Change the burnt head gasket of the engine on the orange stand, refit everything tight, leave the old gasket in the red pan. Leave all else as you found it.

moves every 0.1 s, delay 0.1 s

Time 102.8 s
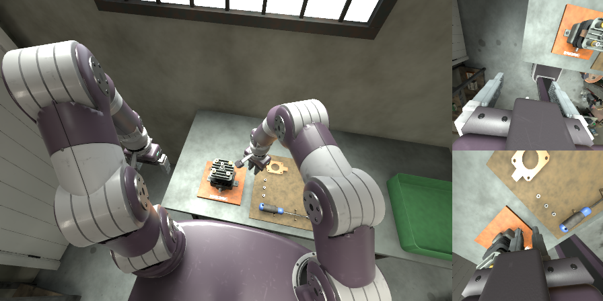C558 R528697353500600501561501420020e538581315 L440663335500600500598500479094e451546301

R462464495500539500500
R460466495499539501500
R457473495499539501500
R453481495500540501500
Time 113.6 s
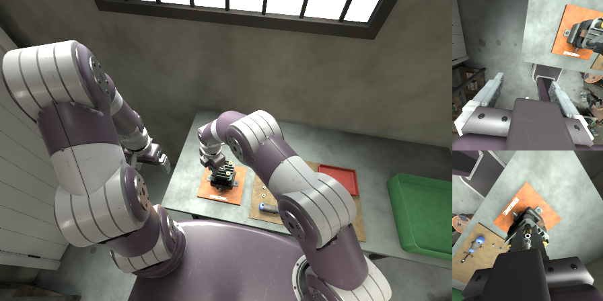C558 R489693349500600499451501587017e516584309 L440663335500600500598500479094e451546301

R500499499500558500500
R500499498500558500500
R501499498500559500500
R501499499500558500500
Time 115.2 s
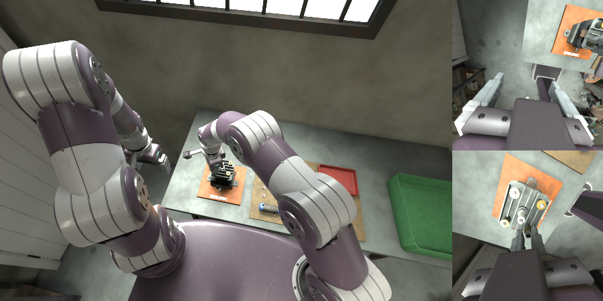C558 R489693349500600500516500401017e516584308 L440663335500600500598500479094e451546301

R501499499501534500500
hold
R501499499500502500500
hold
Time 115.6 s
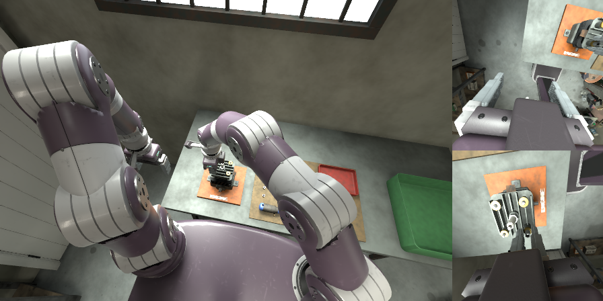C558 R489693349500600500486500401017e516584308 L440663335500600500598500479094e451546302

hold
R501499499500475500483
R501499499500451500500
R501499499500442500500
R501499499500442500500
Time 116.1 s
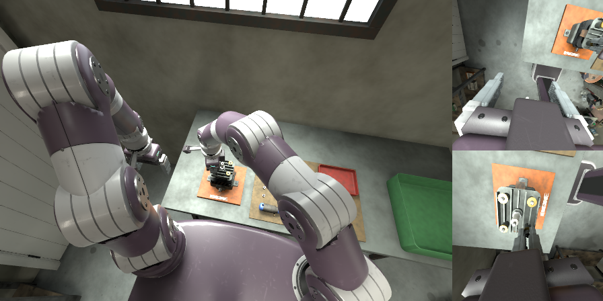C558 R489693349500600500542500409010e516584308 L440663335500600500598500479094e451546302

R500499499500442500500
R500499499500441500500
R500499499500441500500
R500499499500442500500
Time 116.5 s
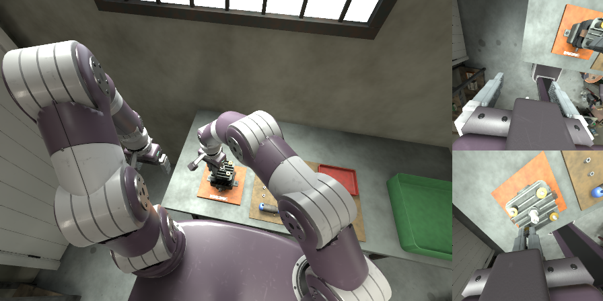C558 R489693349500600500593500463009e516584308 L440663335500600500598500479094e451546302

R500499500500442500500
R500499500500442500500
R500499499500442501500
R499499499500442501500
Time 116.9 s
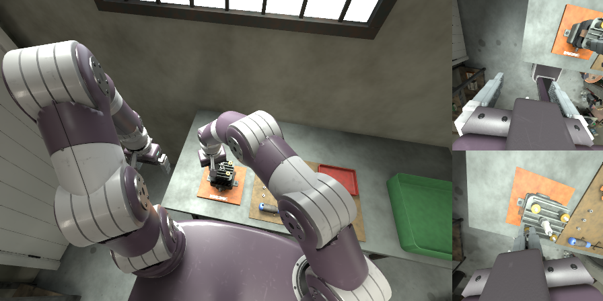C558 R489693349500600500588500548009e516584309 L440663335500600500598500479094e451546302

R499499499500443500500
R499499499500442500500
R499499499500442500500
R499499499500442500500
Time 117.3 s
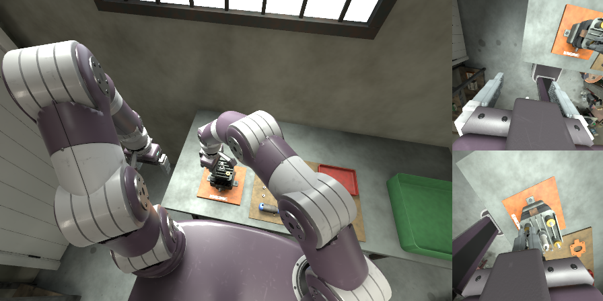C558 R489693349500600499520501598009e516584309 L440663335500600500598500479094e451546302

R499499499500442500500
R499499499500442501500
R499499499500442501500
R499499498500442501500
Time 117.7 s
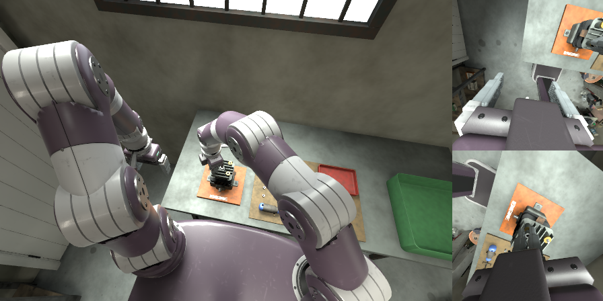C558 R489693349501600499438501578009e516585309 L440663335500600500598500479094e451546302

R499499498500442500500
R499499498500441500500
R500499498500442501500
R500499498500446501500
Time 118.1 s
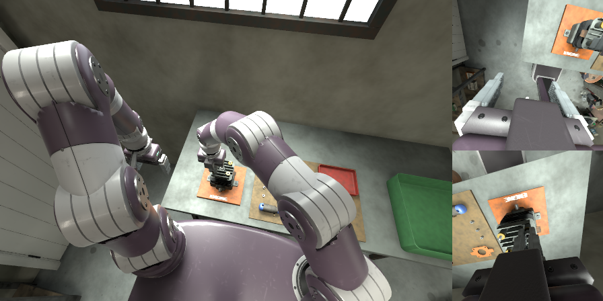C558 R489693349501600500400501503009e516584308 L440663335500600500598500479094e451546301

R500499498500465500500
hold
hold
hold
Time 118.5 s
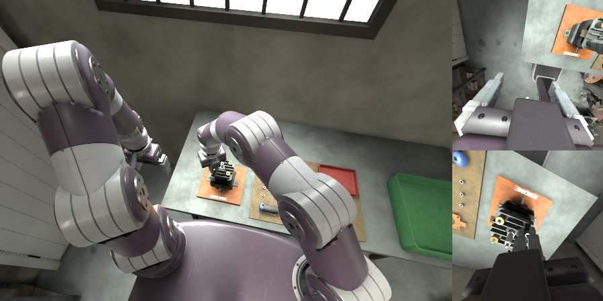C558 R489693349501600500407501462009e516584308 L440663335500600500598500479094e451546301

R500499498500524501510
R500499498500549501508
R500499498500559500500
R501499498500559500500
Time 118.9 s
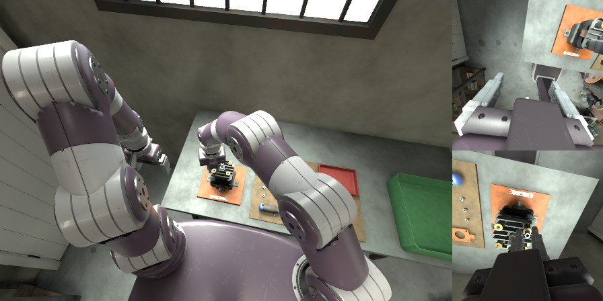C558 R489693349500600500400500507017e516584308 L440663335500600500598500479094e451546301

R501499499500558500500
R501499499500558500500
R501499499500558500500
R501499499500559500500
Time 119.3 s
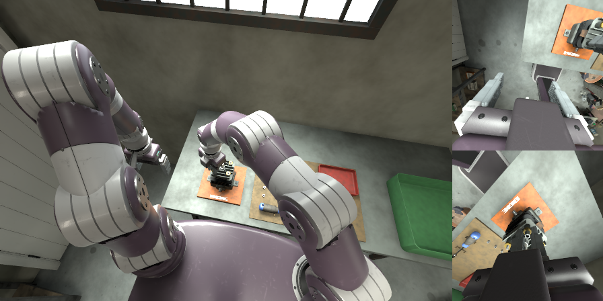C558 R489693349500600500441500581017e516584308 L440663335500600500598500479094e451546301

R501499499500559500500
R501499498500558500500
R501500498500558500500
R500500499500558500500
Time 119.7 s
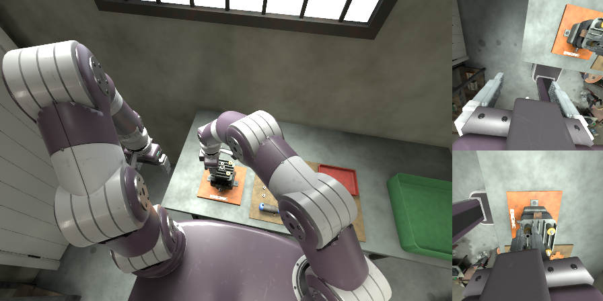C558 R489693349500600500524500597017e516584308 L440663335500600500598500479094e451546301

R500499499500558501500
R501499499500558501500
R501499499500558500500
R501499499500558500500
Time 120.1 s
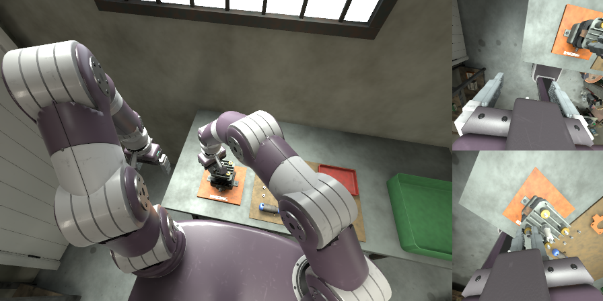C558 R489693349500600500590500543017e516584308 L440663335500600500598500479094e451546301

R501499499500559500500
R501499499500558501500
R501499499500558501500
R501499499500559500500
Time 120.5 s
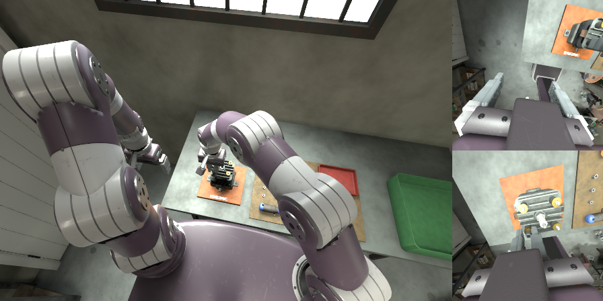C558 R489693349500600500591500459017e516584308 L440663335500600500598500479094e451546301

R500499499500559500500
R500499498500558500500
R501499498500558500500
R501499499500554500500
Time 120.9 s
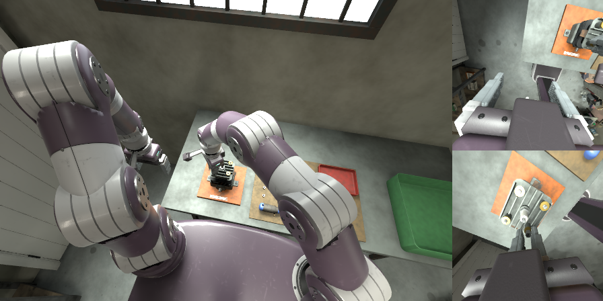C558 R489693349500600500527500404017e516584308 L440663335500600500598500479094e451546301

R501499499501534500500
R501499499501512500500
hold
hold
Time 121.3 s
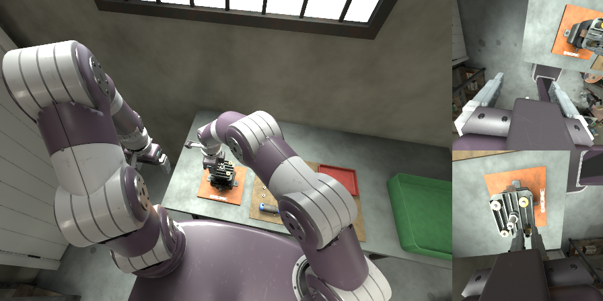C558 R489693349500600500486500401017e516584308 L440663335500600500598500479094e451546301

R501499499500475500483
R501499499500451500500
R501499499500442500500
R501499499500442500500
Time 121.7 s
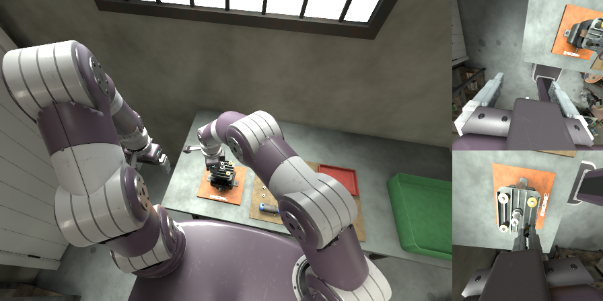C558 R489693349500600500532500405009e516584308 L440663335500600500598500479094e451546302

R500499499500442500500
R500499499500442500500
R500499499500442500500
R500499499500442500500
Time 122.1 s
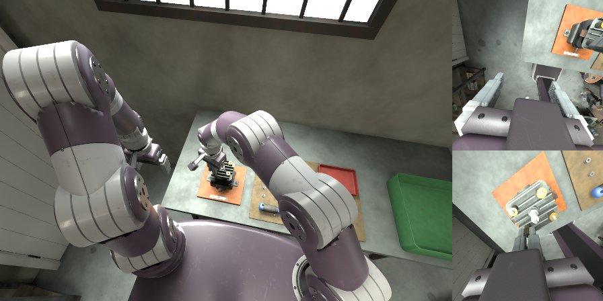C558 R489693349500600500593500463009e516584308 L440663335500600500598500479094e451546302

R500499499500442500500
R500499499500442500500
R500499499500442500500
R500499499500442500500
